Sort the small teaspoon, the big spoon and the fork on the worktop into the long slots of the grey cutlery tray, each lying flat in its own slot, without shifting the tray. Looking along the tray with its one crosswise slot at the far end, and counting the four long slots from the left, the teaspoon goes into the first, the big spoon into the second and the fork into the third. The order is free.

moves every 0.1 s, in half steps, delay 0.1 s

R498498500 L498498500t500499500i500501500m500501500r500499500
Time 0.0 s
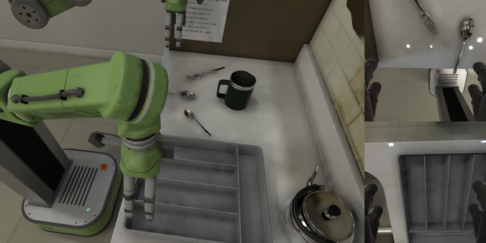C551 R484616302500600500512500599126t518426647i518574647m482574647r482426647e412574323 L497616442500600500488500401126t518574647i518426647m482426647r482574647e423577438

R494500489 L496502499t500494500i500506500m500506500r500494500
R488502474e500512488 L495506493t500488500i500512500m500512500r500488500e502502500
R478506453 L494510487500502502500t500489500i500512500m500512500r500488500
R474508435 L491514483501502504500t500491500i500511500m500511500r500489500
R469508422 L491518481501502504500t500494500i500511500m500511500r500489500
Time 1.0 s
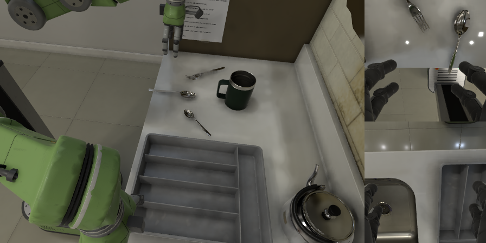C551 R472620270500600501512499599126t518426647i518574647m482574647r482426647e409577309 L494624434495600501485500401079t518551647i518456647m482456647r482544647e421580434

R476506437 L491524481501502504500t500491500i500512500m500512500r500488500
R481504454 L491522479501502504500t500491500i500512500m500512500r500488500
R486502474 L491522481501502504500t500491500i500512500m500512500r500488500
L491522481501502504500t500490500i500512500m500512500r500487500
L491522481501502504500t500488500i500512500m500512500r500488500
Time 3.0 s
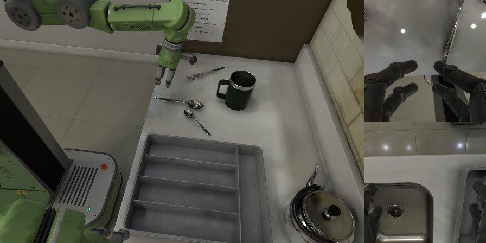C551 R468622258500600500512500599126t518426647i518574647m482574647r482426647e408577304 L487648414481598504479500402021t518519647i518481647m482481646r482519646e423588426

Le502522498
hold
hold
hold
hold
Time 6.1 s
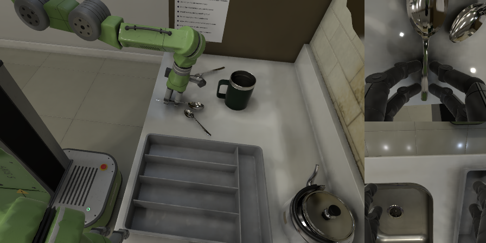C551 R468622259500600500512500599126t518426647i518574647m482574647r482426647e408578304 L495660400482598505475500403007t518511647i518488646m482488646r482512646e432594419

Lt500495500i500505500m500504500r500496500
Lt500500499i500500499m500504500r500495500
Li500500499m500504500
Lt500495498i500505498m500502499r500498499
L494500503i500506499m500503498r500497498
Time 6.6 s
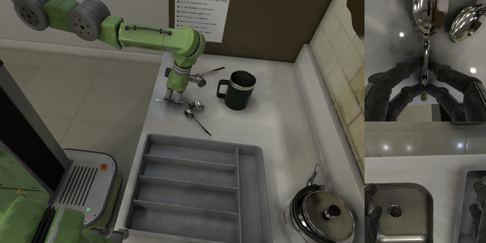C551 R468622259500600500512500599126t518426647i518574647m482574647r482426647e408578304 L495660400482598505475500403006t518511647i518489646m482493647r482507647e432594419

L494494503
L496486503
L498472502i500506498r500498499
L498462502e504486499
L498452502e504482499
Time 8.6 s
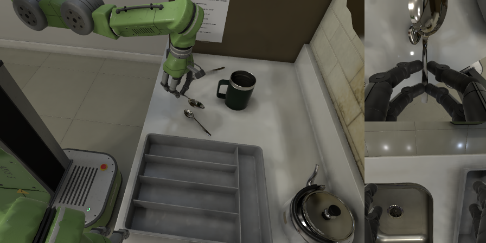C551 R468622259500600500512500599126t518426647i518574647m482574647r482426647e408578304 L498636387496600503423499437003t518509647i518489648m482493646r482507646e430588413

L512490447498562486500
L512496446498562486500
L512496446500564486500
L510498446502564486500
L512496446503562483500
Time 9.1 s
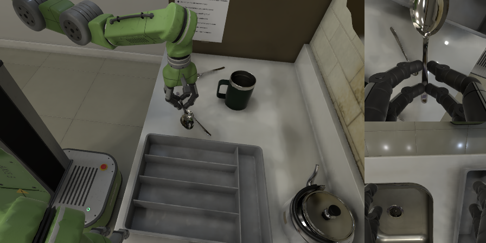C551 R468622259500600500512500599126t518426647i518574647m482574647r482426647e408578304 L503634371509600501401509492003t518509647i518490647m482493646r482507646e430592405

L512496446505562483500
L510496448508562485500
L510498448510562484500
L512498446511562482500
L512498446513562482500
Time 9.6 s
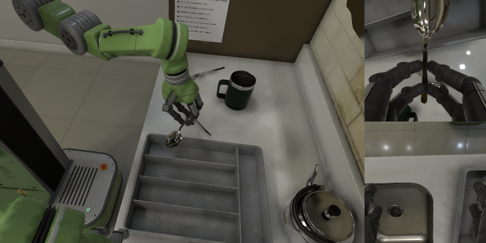C551 R468622259500600500512500599126t518426647i518574647m482574647r482426647e408578304 L507634356523597499415521549003t518509647i518490647m482493646r482507646e430594398

L512496446516562483500
L510496446516560483500
L510496446517560481500
L512498447519560481500
L512500447521558482500
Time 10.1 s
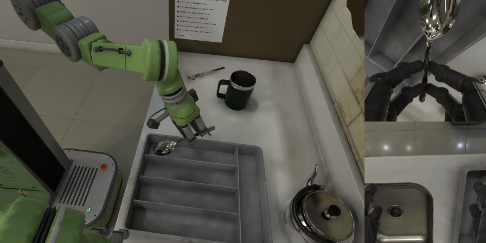C551 R468622259500600500512500599126t518426647i518574647m482574647r482426647e408578304 L511633340537593497460519589001t518508647i518491647m482493646r482507646e430593390

L510508448523558482500
L508516450523556482500
L506532461520544485500
L506548475514530488500
L502554488507516493500
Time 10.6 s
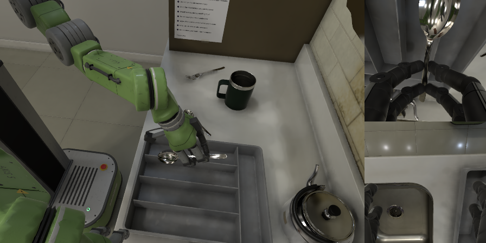C551 R468622259500600500512500599126t518426647i518574647m482574647r482426647e408578304 L514639327548587496507501600001t518508647i518491647m482493646r482507646e429591383

L498552498
L497540505498500500500
L497526505
L497512505
Re504498497 Le502504500
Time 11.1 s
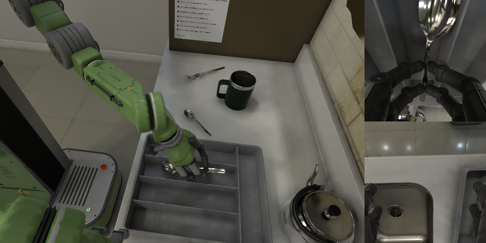C551 R468622259500600500512500599126t518426647i518574647m482574647r482426647e408578304 L515650325549587495512499599001t518508647i518491647m482493646r482507646e428593383

hold
hold
L498496502
hold
Lt500499500i500503499m500501500r500499500
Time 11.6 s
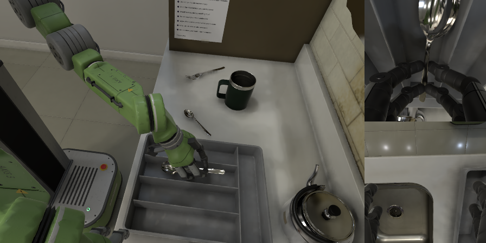C551 R468621259500600500512500599126t518426647i518574647m482574647r482426647e408577304 L515650325550587495512500599001t518508647i518491647m482493646r482507646e428594383

Lt500501500i500501500m500501500r500499500
L496496503i500499500m500499500r500501500
L496492503t500501500i500498500m500498500r500502500
L497488505t500502500i500497500m500497500r500503500
L499484504t500503500i500497500m500497500r500504500
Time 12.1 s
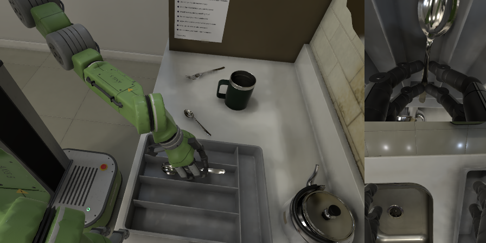C551 R468622259500600500512500599126t518426647i518574647m482574647r482426647e408577304 L515649325549587495512500599005t518510647i518489647m482492646r482508646e428594383

L499474504t500509499i500492499m500491500r500509500
L497460507500502500500m500491500r500509500
L500452522503508504500i500494500
L504450548508520511500
L505460572512530514500
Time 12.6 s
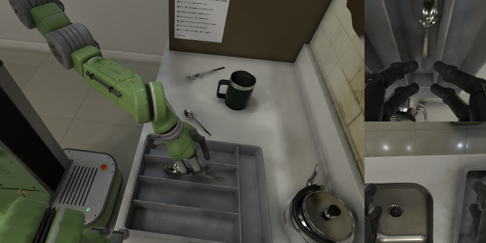C551 R468622259500600501512499599126t518426647i518574647m482574647r482426647e408577304 L515640328548588494516498599022t518519646i518481646m482482646r482518646e429593386

L507476592513536516500
L508492602511538518500
L510502604511538518500
L510512600509538519500
L508522598507540517500
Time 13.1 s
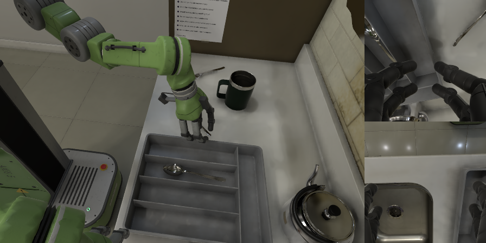C551 R468621259500600500512500599126t518426647i518574647m482574647r482426647e408577304 L517637352531594490549493587023t518519646i518481647m482481646r482518646e434597400

L506532590506538515500
L506538578504534514500
L504538562502528512500
L501530546502522510500
L500518528501514506500
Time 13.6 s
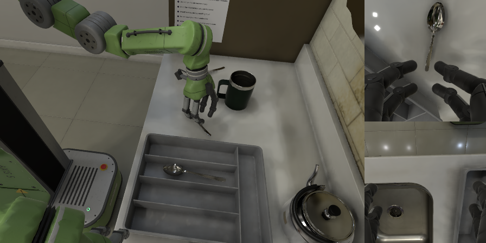C551 R468621259500600500512500599126t518426647i518574647m482574647r482426647e408578304 L519646373515598486574499567023t518520646i518481647m482481646r482518646e439598410

L498508512
hold
hold
hold
L498510500t500499500i500502500
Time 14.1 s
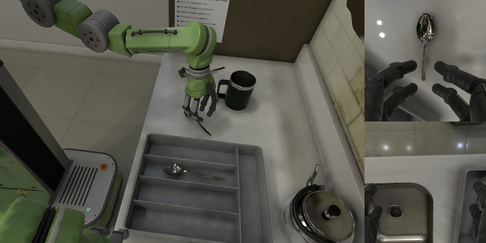C551 R468622259500600500512500599126t518426647i518574647m482574647r482426647e408578304 L519648375512598486577500564023t518520646i518481647m482481646r482518646e439598411

L500522500t500497499i500505498m500503499r500497499
L500530500t500498500i500502500m500501500r500499500
L498534500i500503499m500502500r500498500
L498530500t500499500i500502500m500503500r500498500
L498526500t501500500i500501500m500500501r500500501
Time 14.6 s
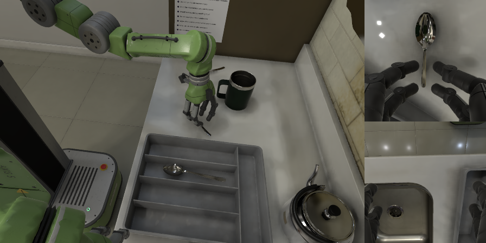C551 R468622259500600500512500599126t518426647i518574647m482574647r482426647e408578304 L519656374512598486577500564017t518517646i518484646m482483646r482517646e439600411

L498518502t500498499i500503499m500503499r500497499
L496512503t500499501i500498501m500499501r500500501
L496504503t500498500i500503500m500504499r500497499
Li500502500
Lt500501500i500499500m500499500r500501500
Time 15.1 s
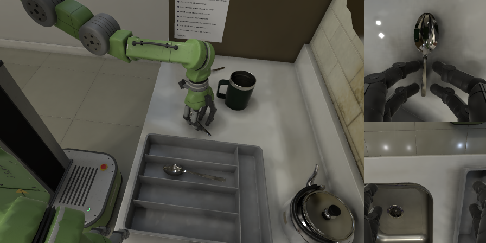C551 R468622259500600500512500599126t518426647i518574647m482574647r482426647e408578304 L519660374512598486577500564014t518516646i518486646m482485646r482515646e439601411

hold
Lt500498501i500501501m500501501r500499501
Lt500496501i500504501m500503501r500497501
Lt500495500m500504500r500496500
Lt500494500i500505500m500505500r500495500
Lt500494500i500506500m500505500r500495500
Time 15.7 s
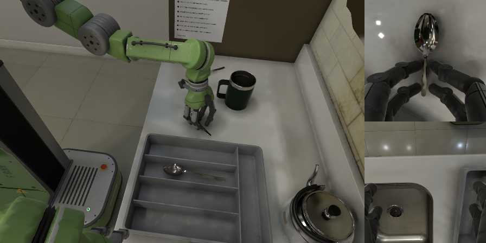C551 R468621259500600500512500599126t518426647i518574647m482574647r482426647e408578304 L519659374512598486577500564007t518511647i518488647m482488647r482512647e439601411

Lt500494500i500506500m500505500r500495500
Lt500499500i500501500m500505500r500495500
L498494502t500497499i500504499m500501500r500499500
L498486502t500495498i500507497m500504498r500497498
L498472502r500497498
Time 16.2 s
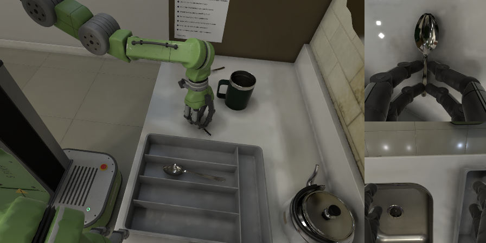C551 R468622259500600500512500599126t518426647i518574647m482574647r482426647e408578304 L519658374512598486577500564002t518508648i518490648m482493647r482507647e439601411

L498460502t500494498i500508497r500496498
L496452503
L496448503
L496454503
L498464502
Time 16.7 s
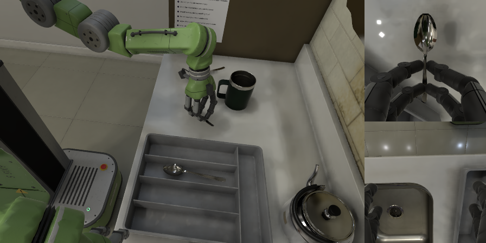C551 R468621259500600500512500599126t518426647i518574647m482574647r482426647e408577304 L519646374513598486577499564001t518508648i518490648m482494646r482507646e439597411

L498482502
hold
hold
L494486491499490496500
L490476477499478492500
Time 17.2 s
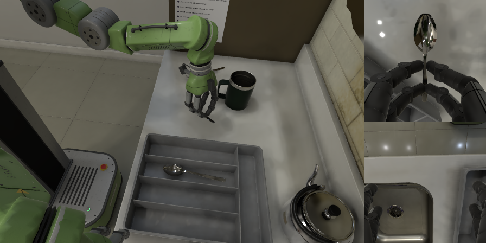C551 R468622259500600500512500599126t518426647i518574647m482574647r482426647e408577304 L519643373514598486575499566001t518508648i518490648m482494646r482507646e439596410

L486468464498470488500
L484464452496462485500
L480466436493454483500
L478472425491448479500
L477486417486446476500
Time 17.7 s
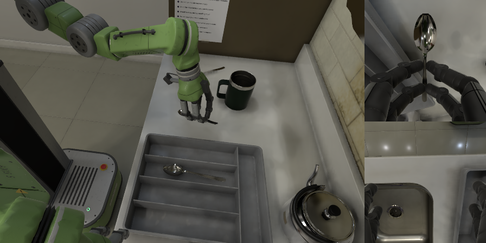C551 R468622259500600500512500599126t518426647i518574647m482574647r482426647e408577304 L516635358533594490544494590001t518508648i518490648m482494646r482507646e431599402

L477504417484448476500
L480532436485460480500
L485552458490474485500
L493558481495488493500
L497552496
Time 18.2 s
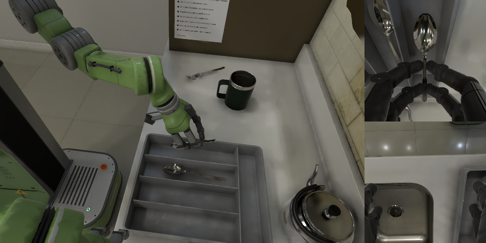C551 R468622259500600500512500599126t518426647i518574647m482574647r482426647e408577304 L512644342549587494512499599001t518508648i518490648m482494646r482507646e423604395

L499540504498500500500
L497526505
L496510503
hold
hold
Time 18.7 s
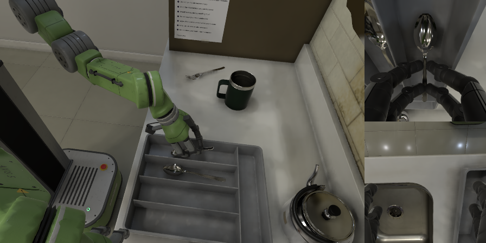C551 R468622259500600500512500599126t518426647i518574647m482574647r482426647e408577304 L512650342549587494512500599001t518508648i518490648m482494646r482507646e422606396

hold
Lt500496498i500506498r500498499
L498496502t500499500i500502500m500501500r500499500
L498494502t500501500i500499500m500499500r500501500
L498492502t500501500i500499500m500498500r500501500
L498486502t500502500i500498500m500498500r500502500
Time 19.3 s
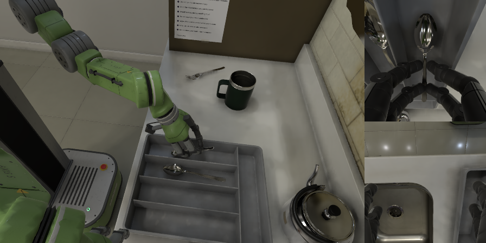C551 R468622259500600500512500599126t518426647i518574647m482574647r482426647e408577304 L512650342549587494512500599004t518509648i518489648m482493646r482508646e422606396

L499480504t500503500i500498500m500497500r500503500
L499466506t500506499i500495499m500494500r500506500
L498454514500498500500t500510499i500492499m500489500r500511500
L500450540499494504500t500508499m500491500r500508500
L503454568497488509500i500496499
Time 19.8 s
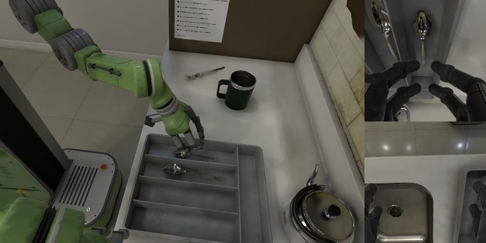C551 R468622259500600501512499599126t518426647i518574647m482574647r482426647e408577304 L512640346548587494510501599020t518518647i518482647m482483646r482517646e423604397

L504470590497486509500t500501500e510506535
L506488602498486511500e507514541
L507498608498486511500r500501500e509512545
L507498608498484511500e509508545
L505500607498484511500
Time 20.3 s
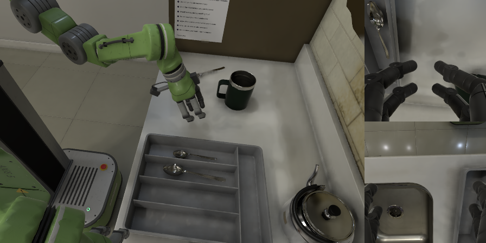C551 R468621259500600500512500599126t518426647i518574647m482574647r482426647e408577304 L514636372541591497497504600022t518520647i518481646m482481646r482519646e424607409

L505500607498484511500
L505498609500484510500
L505500609500484510500
L505500607500484510500
L505498607499484508500
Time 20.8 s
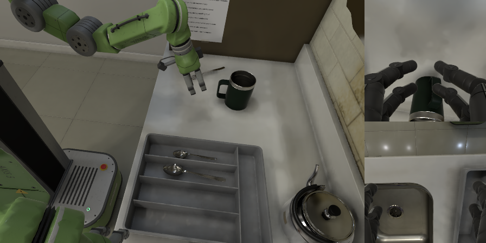C551 R468622259500600501512499599126t518426647i518574647m482574647r482426647e408578304 L515637401533594501482505598022t518519647i518481646m482481646r482519646e426607421

L505500607499484508500
L505500607499484508500
L507498606501484508500
L508500604501484508500
L514508601501484508500
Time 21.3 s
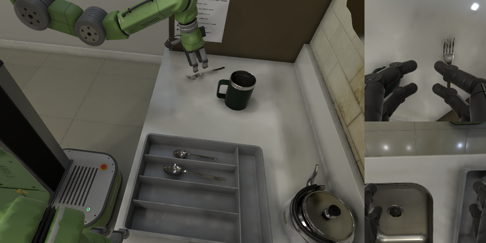C551 R468621259500600500512500599126t518426647i518574647m482574647r482426647e408578304 L517637430525597505467504594022t518519647i518481646m482481646r482519646e430605432

L525518593501484508500
L541532566501486508500
L551544539501488506500
L547540515503490504500
L535530501502492502500
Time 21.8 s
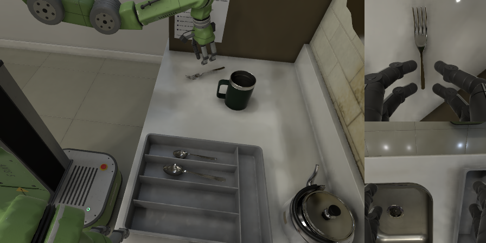C551 R468621259500600500512500599126t518426647i518574647m482574647r482426647e408578304 L528646446517598508456500590022t518519647i518481646m482481646r482519646e441598438

L515514496
hold
hold
L498498498
L500502500t500497499i500502500m500502500r500498500
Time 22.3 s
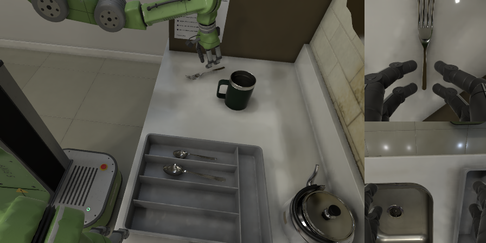C551 R468621259500600500512500599126t518426647i518574647m482574647r482426647e408578304 L530648445517598509454500589022t518519647i518481646m482481646r482519646e443597437

L500512500t500496499i500504499m500503499r500497499
L500524500500498500500m500504499r500496499
L498532498500498498500t500501500i500501500m500500501r500500501
L498534500t500499500i500503500m500503500r500497500
L498532500t500500501i500499501m500500501r500500501
